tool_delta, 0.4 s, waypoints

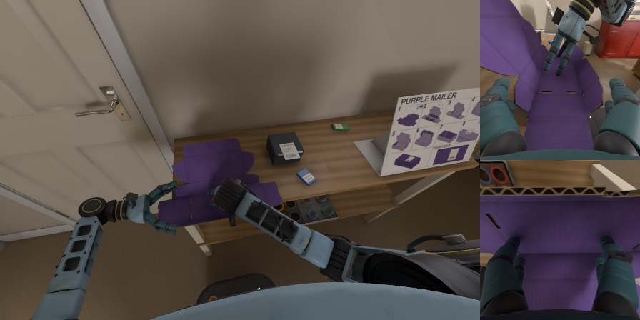R -45 601 300, -9 88 46, -98 0 -20, 112, tips 18 -66 131, 19 67 131, -19 66 131, -19 -66 131. L -218 577 246, 95 24 19, 20 0 -98, 112, tips 19 77 125, 19 -78 124, -19 -79 124, -19 79 124. Base. Head -12 53. Camera 1424, 0 80 61, 100 0 0

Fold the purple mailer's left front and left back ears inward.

R505499510501500500490t502503501i500499500m500500500r500500500 L501498507500500500493t500483506i500519507m500501500r500494504 B500500500
